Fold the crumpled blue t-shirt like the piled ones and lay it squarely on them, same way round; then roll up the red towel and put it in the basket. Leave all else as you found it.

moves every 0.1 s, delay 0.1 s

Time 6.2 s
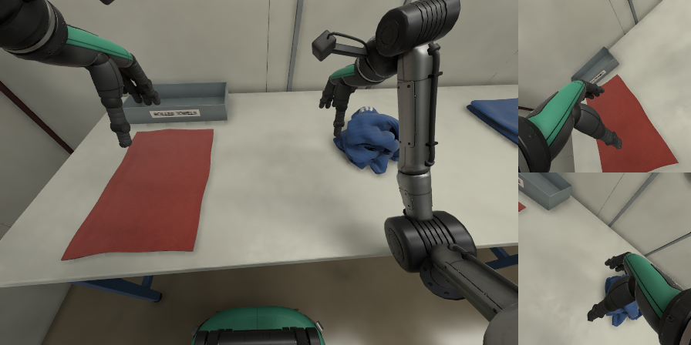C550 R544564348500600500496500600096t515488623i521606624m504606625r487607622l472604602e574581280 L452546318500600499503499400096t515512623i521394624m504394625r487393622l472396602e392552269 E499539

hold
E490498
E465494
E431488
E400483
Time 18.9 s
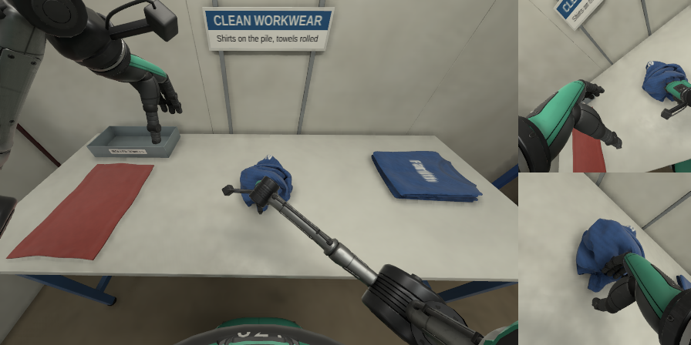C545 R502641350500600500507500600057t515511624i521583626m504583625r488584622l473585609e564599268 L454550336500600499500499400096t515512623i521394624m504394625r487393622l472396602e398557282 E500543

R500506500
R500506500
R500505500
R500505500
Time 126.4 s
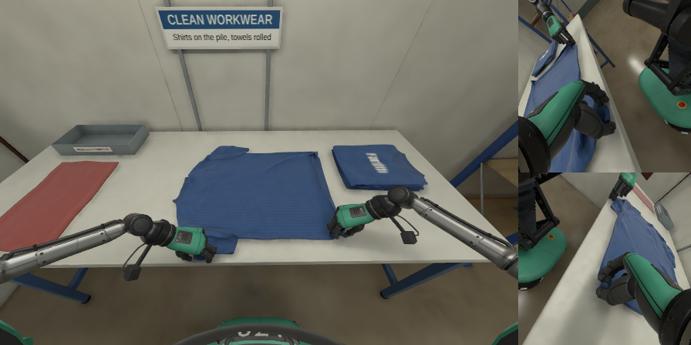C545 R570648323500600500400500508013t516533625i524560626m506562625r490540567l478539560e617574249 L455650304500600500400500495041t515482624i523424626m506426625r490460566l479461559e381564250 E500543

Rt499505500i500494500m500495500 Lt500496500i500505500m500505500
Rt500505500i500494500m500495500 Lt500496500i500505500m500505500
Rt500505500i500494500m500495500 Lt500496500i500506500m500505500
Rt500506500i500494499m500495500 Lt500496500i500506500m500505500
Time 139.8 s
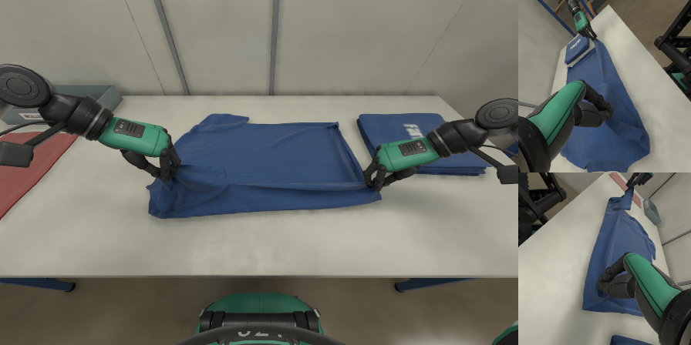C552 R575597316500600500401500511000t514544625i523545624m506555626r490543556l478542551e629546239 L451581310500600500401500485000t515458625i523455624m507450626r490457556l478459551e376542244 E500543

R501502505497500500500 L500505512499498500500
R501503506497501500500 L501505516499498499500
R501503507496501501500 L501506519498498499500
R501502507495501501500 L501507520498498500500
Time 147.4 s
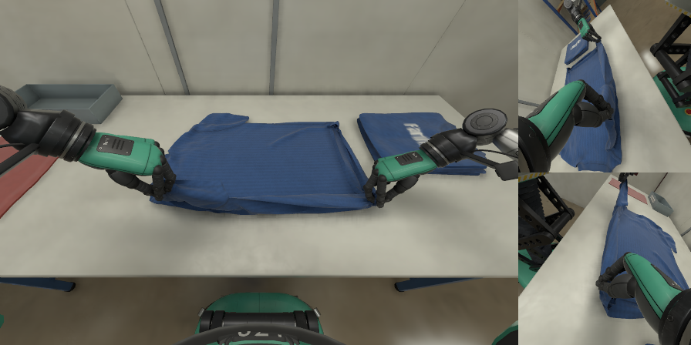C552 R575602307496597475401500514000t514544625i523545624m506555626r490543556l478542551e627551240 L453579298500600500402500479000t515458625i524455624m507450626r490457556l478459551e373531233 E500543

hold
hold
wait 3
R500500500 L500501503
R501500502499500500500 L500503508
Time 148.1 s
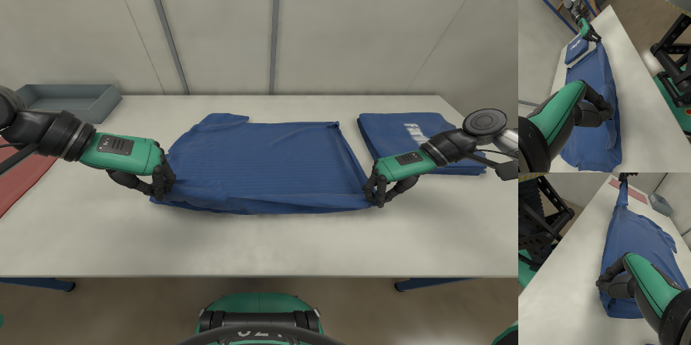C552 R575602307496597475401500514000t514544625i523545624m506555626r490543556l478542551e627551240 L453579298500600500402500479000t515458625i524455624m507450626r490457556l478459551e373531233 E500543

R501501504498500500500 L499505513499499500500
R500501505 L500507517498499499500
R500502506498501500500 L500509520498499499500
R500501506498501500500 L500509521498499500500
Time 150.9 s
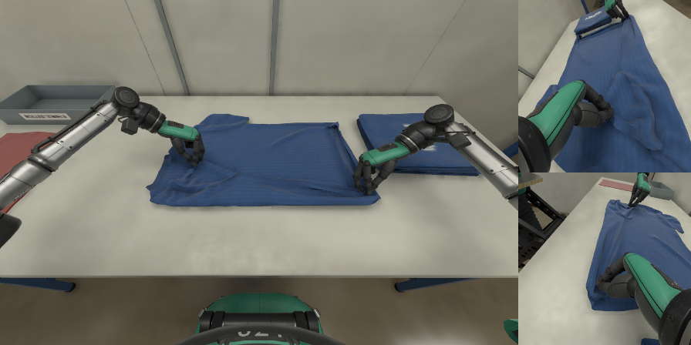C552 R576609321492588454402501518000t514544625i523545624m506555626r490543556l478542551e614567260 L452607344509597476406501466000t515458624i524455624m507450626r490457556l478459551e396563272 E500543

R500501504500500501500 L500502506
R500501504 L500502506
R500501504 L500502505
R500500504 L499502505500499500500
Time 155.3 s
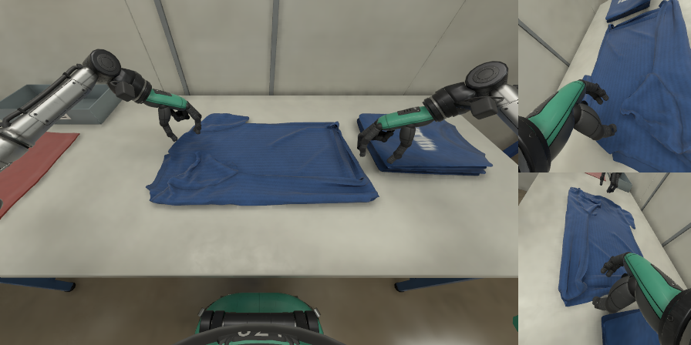C552 R580591337492597478412504548052t515513624i523580626m507580625r490541565l478539559e619559258 L446591358506599488419498441052t515487624i524419625m506419625r490460566l479461560e395556274 E500543

R504490512508510496500 L494491509504492503500
R504491511508510496500 L494491509504492503500
R504491511507509496500 L495491508504492503500
R503491510506508497500 L496492507503492502500
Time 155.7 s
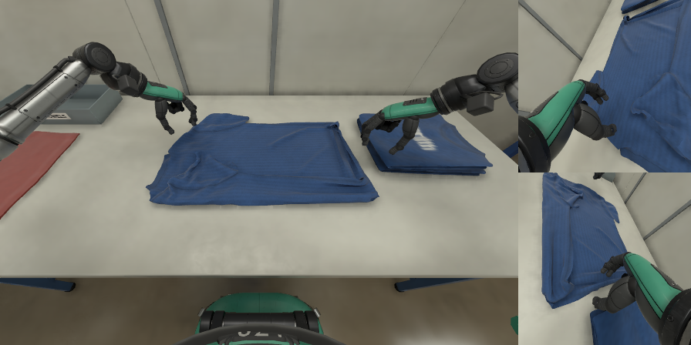C552 R582587343496599490421503561052t515513624i523580626m507580625r490541565l478539559e621557256 L444587362503600494427498432052t515487624i524419625m506419625r490460566l479461560e394554274 E500543

R503492509506508497500 L496493506503493501500
R502494507505506498500 L497495505502495501500
R501496504503504499500 L498496503502497502500
R501498502502502499500 L499498501
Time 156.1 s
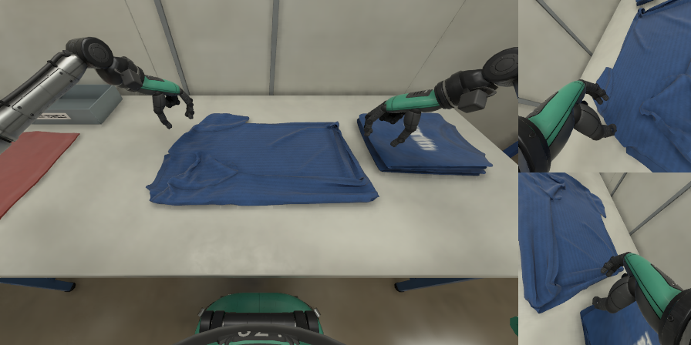C552 R584584347499600498428501569052t515513624i523580626m507580625r490541565l478539559e622555254 L442584365501600499434500425052t515487624i524419625m506419625r490460566l479461560e393553273 E500543

hold
hold
L500500500
Rt500498500i500503500m500502500
R498501501500501500500t500492500i500508500m500508500
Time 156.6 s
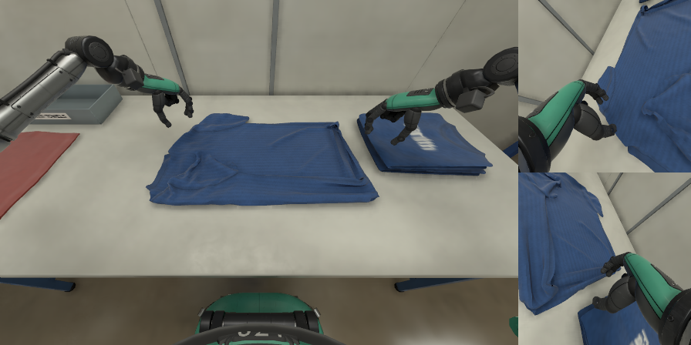C552 R584583348500600500429500571052t515513624i523580626m507580625r490541565l478539559e622555254 L442583366499600500435499424052t515487624i524419625m506419625r490460566l479461560e393553273 E500543

R496502503500503500500t500487500i500513500m500513500
R493503505500505500500t500484500i500516500m500516500
R492504506500507500500t500483499i500514500m500517500
R491505507500509500500t500487498i500509499m500513500
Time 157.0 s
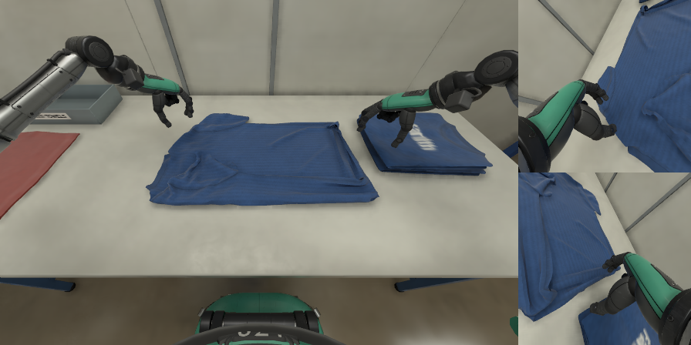C552 R582585349500600500433500574084t515497624i523597626m507596625r490541565l478539559e621556255 L442583366499600500435499424052t515487624i524419625m506419625r490460566l479461560e393553273 E500543

R490506508500509500500i500506499
R489506508500509500500
R489506508500509500500
R490506508501509500500
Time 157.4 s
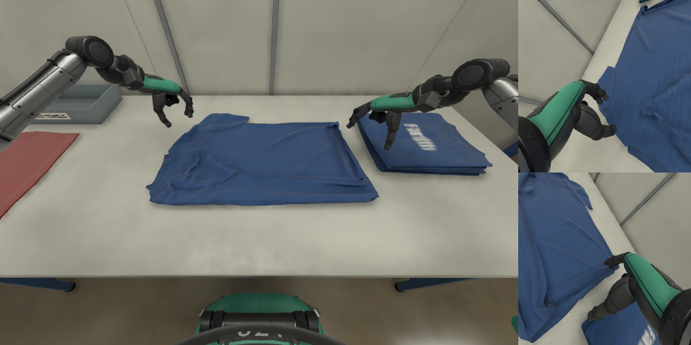C552 R577587353500600499444500583096t515488623i524605624m507606625r490541565l478539559e620558257 L442583366499600500435499424052t515487624i524419625m506419625r490460566l479461560e393553273 E500543

R490506508501509500500
R490506508500510500500
R489506509500510500500
R489506509500509500500
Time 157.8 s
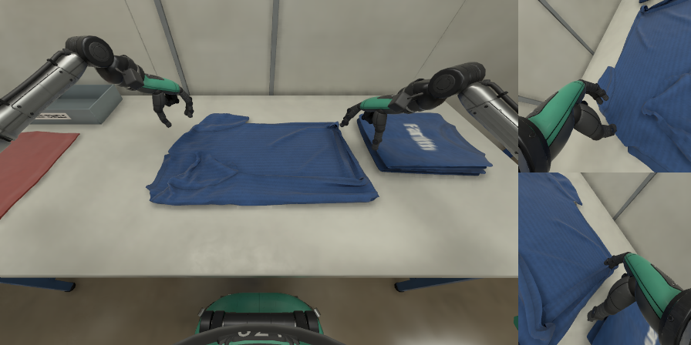C552 R573590356500600499456500590096t515487623i524605624m507606625r490541565l478539559e617560260 L442583366499600500435499424052t515487624i524419625m506419625r490460566l479461560e393553273 E500543

R489506508500509500500
R490506508500509500500
R490506508501509500500
R490508508501509499500
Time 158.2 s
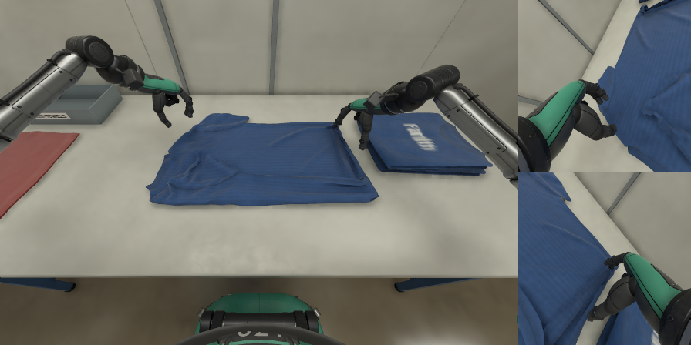C552 R568593360499600499469500595096t515487623i524605624m507606625r490541565l478539559e614563263 L442583366499600500435499424052t515487624i524419625m506419625r490460566l479461560e393553273 E500543

R490510508500509499500
R490512508500510500500
R491514507500510500500
R492516507500509500500
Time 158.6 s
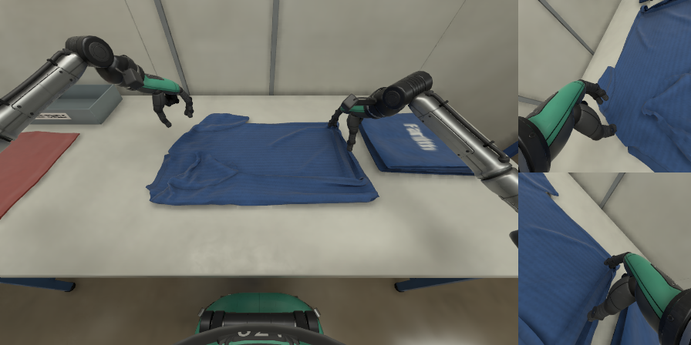C552 R564598364500600499483501599096t515487623i524605624m507606625r490541565l478539559e610566267 L442583366499600500435499424052t515487624i524419625m506419625r490460566l479461560e393553273 E500543

R492517507501509500500
R493518506501508500500
R494517505500507500500
R496514504500505500500
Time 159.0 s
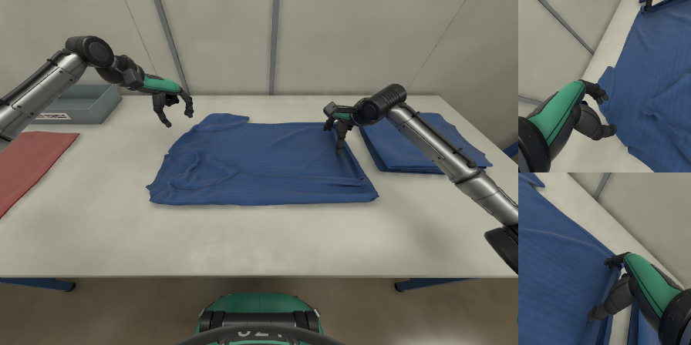C552 R561605367499600500495500600096t515487623i524605624m507606625r490541565l478539559e605570269 L442583366499600500435499424052t515487624i524419625m506419625r490460566l479461560e393553273 E500543

R498510502500504499500
R499505501
R499501500
hold
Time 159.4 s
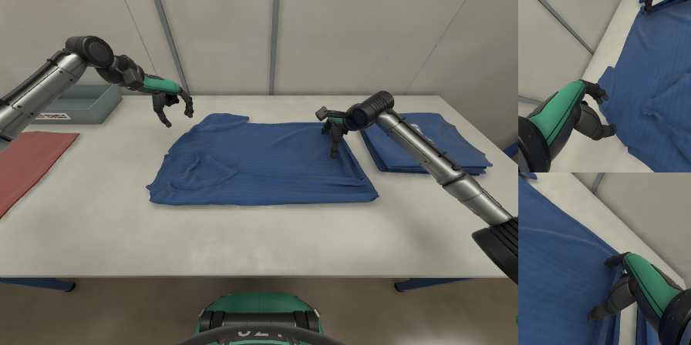C552 R560609368500600499500501600096t515487623i524605624m507606625r490541565l478539559e603572270 L442583366499600500435499424052t515487624i524419625m506419625r490460566l479461560e393553273 E500543

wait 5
R500501500
R500502500
R500504500
R501504500
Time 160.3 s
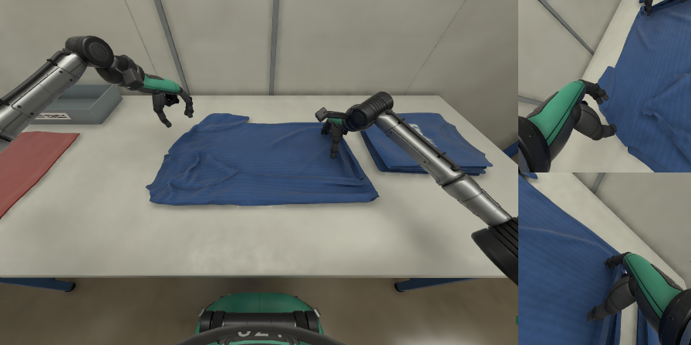C552 R560610368500600500500500600096t515487623i524605624m507606625r490541565l478539559e603572270 L442583366499600500435499424052t515487624i524419625m506419625r490460566l479461560e393553273 E500543

R501504500
R501503500
R500504500
R500504500501500501500
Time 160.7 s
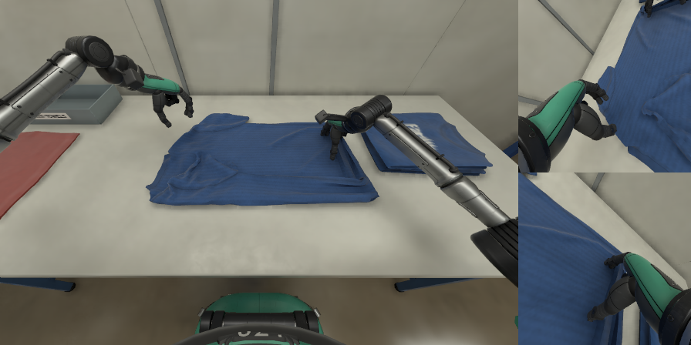C552 R560611368500600499500501600096t515487623i524605624m507606625r490541565l478539559e603573270 L442583366499600500435499424052t515487624i524419625m506419625r490460566l479461560e393553273 E500543

R500504500e502498499
R500503500
R500503500
R500504500
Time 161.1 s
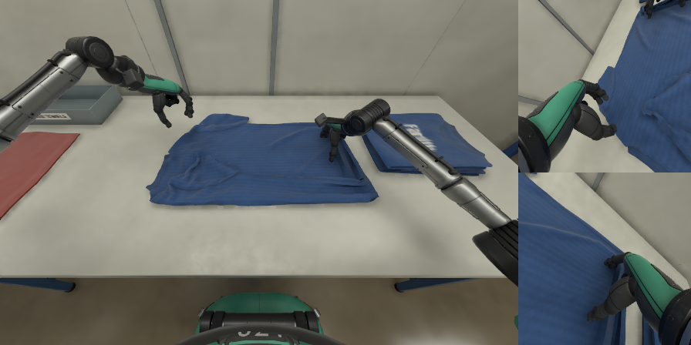C552 R560613368500600500500500600096t515487623i524605624m507606625r490541565l478539559e603572269 L442584366499600500435500424052t515487624i524419625m506419625r490460566l479461560e393553273 E500543

R500500500
hold
hold
Rm499500500
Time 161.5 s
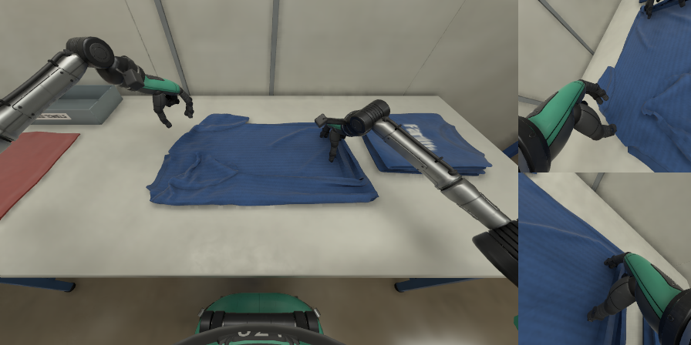C552 R560614368499600501500499600096t515487623i524605624m507607625r490541565l478539559e603573269 L442584366500600500435499424052t515487624i524419625m506419625r490460566l479461560e393553273 E500543

hold
hold
hold
hold
hold
hold
hold
Rm500499500
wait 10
Rm501500501
hold
hold
R500500500
hold
Rm500499500
hold
hold
hold
Rm499500500
hold
Rm499500499
hold
R501499500
R503498500
R505497500499500499500
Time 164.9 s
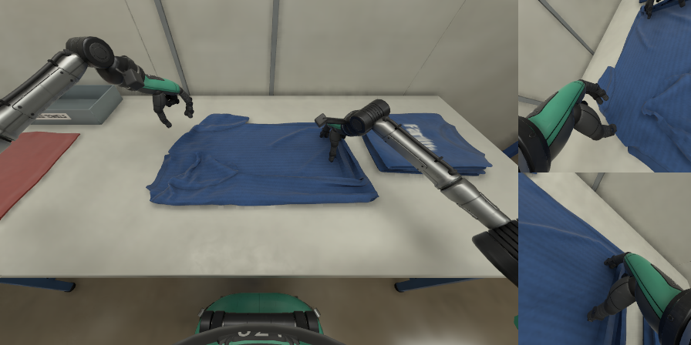C552 R560613368499600500500500600096t515487623i524605624m506606625r490541565l478539559e603573269 L442584366500600500435499424052t515487624i524419625m506419625r490460566l479461560e393553273 E500543

R506497500m501500501
R508498500
R510499500
R510499499
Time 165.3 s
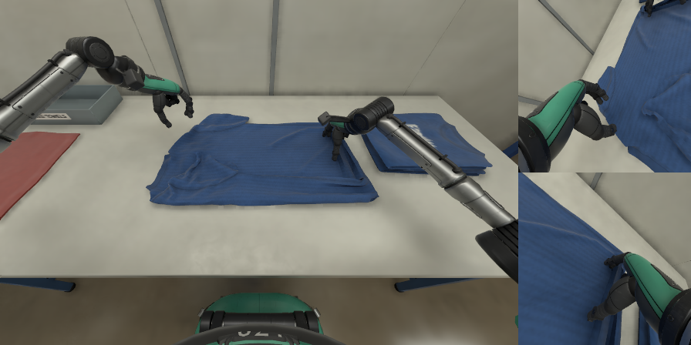C552 R563612368500600500500500600096t515487623i524605624m506607625r490541565l478539559e604572269 L442584366500600500435499424052t515487624i524419625m506419625r490460566l479461560e393553273 E500543

R510499499
R510500500
R510500500
R511500500
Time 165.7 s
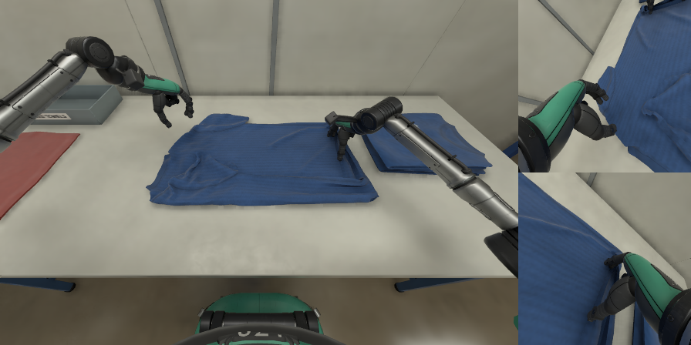C552 R567612368500600499500501600096t515487623i524605624m507606626r490541565l478539559e606571268 L442584366500600500435499424052t515487624i524419625m506419625r490460566l479461560e393553273 E500543

R511499499
R510500499
R509500500
R510500500
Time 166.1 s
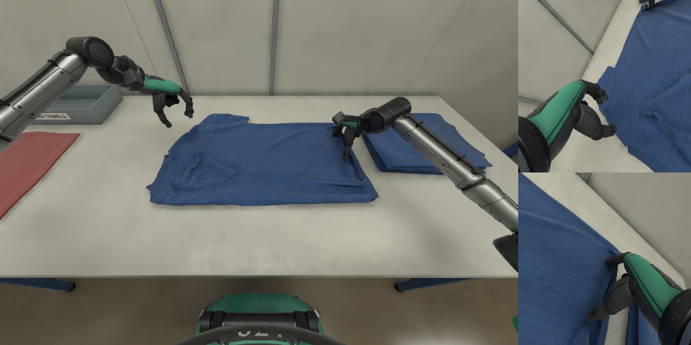C552 R572612368500600500500500600096t515487623i524605624m507606626r490541565l478539559e607570266 L442584366500600500435499424052t515487624i524419625m506419625r490460566l479461560e393553273 E500543

R510499500
R510500499
R510500499
R511499500
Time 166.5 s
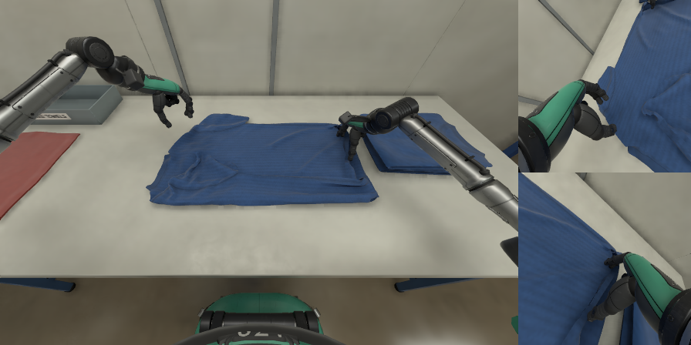C552 R576612368500600499500501600096t515487623i524605624m507606626r490541565l478539559e609569265 L442584366500600500435499424052t515487624i524419625m506419625r490460566l479461560e393553273 E500543

R511499500
R510500500
R510500500
R509499500
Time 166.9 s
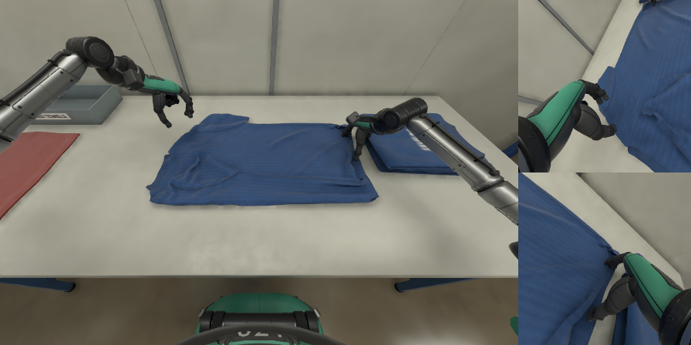C552 R580612368500600499500501600096t515487623i524605624m507606626r490541565l478539559e610568264 L442584366500600500435499424052t515487624i524419625m506419625r490460566l479461560e393553273 E500543

R508499499
R506500499
R504500500
R503500500
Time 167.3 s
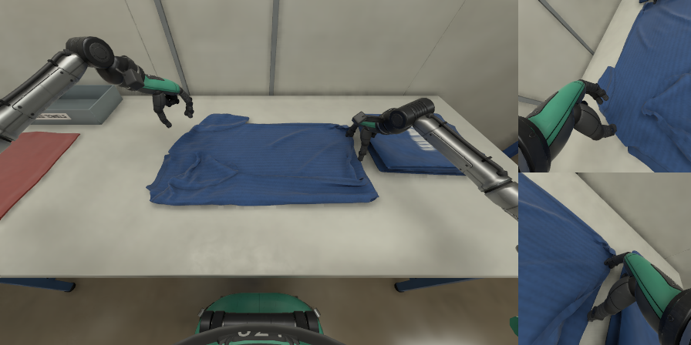C552 R584612368500600499500501600096t515487623i524605624m507606626r490541565l478539559e611568263 L442584366500600500435499424052t515487624i524419625m506419625r490460566l479461560e393553273 E500543

hold
hold
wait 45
R500497499t500510502i500494501m500497500
R500494499t500515502i500488501m500491500
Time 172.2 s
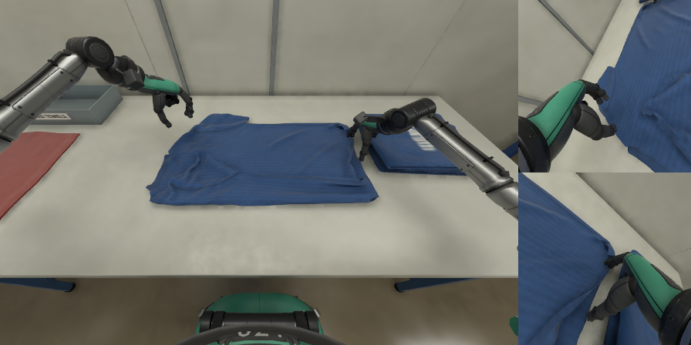C552 R585612368500600499500501600096t515487623i524605624m507606626r490541565l478539559e611568263 L442584366499600500435499424052t515487624i524419625m506419625r490460566l479461560e393553273 E500543

R501490498t500517502i500486501m500489500
R501488498t500513500i500489500m500489500
R500487497t500511500i500489500m500489500
R498488496500501500500t500512500i500489500m500488500
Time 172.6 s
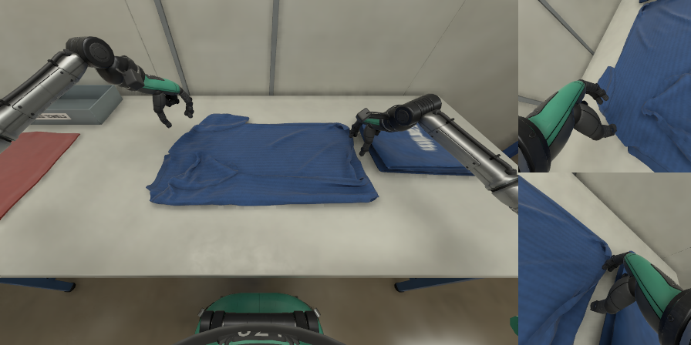C552 R585609367500600500500500600072t515505625i523590626m507595626r490541565l478539559e612567263 L442584366499600500435499424052t515487624i524419625m506419625r490460566l479461560e393553273 E500543

R496490494t500514500i500489500m500488500
R494493492i500489500m500488500
R491497490t500509500i500488500m500488500
R489499490t500509500i500489500m500487500
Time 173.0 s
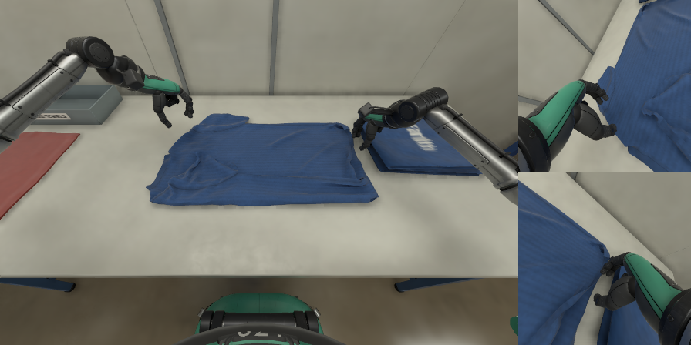C552 R583605365500600500501500600042t515520625i523576626m507580626r490541565l478539559e614565261 L442584366500600500435499424052t515487624i524419625m506419625r490460566l479461560e393553273 E500543

R488499490t500503500i500494500m500489500
R488499490t500504500i500496500m500494500
R488499489t501508498i500495499m500496498
R488500489t502522493i499489497m499491496r500500498l501500498
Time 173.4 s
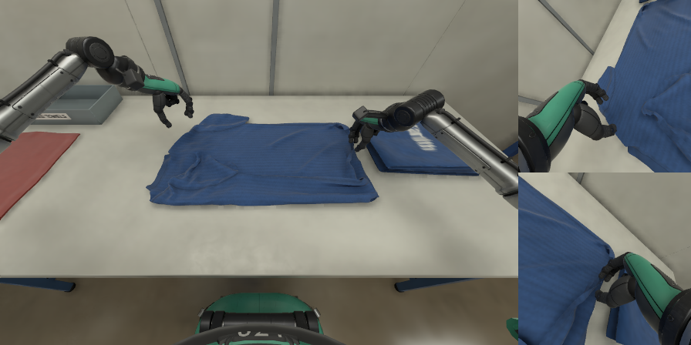C552 R578604360500600500501500600024t515527625i523566626m507566626r490541565l478539559e615566260 L442584366500600500435499424052t515487624i524419625m506419625r490460566l479461560e393553273 E500543

R489499489t500499500i500501500m500499500r500500501l501500500e504497496
R489499490t499493502l500500501
R488499490m500504502
R488499489
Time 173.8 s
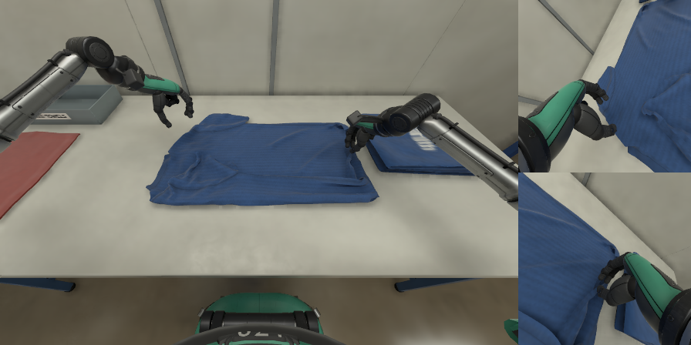C552 R574604356500600500501500600015t515533623i523563625m506563625r490541566l479539559e616565258 L442584366500600500435499424052t515487624i524419625m506419625r490460566l479461560e393553273 E500543

R488500489m500501500
R489500490
R489501491
R489503491
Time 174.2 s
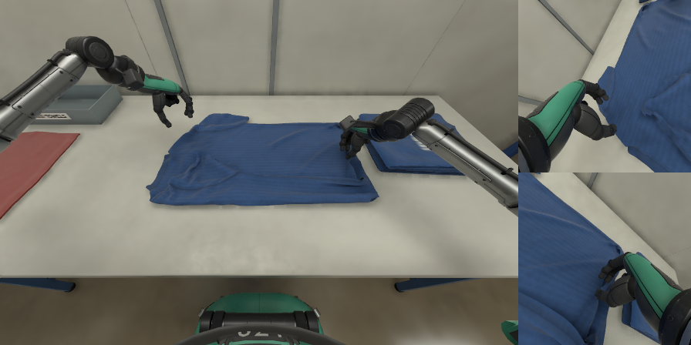C552 R568604351500600500501500600020t515529624i523565626m506565625r490541566l478539560e616565257 L442583366500600500435499424052t515487624i524419625m506419625r490460566l479461560e393553273 E500543

R490505492
R491506494
R494505496
R496504498
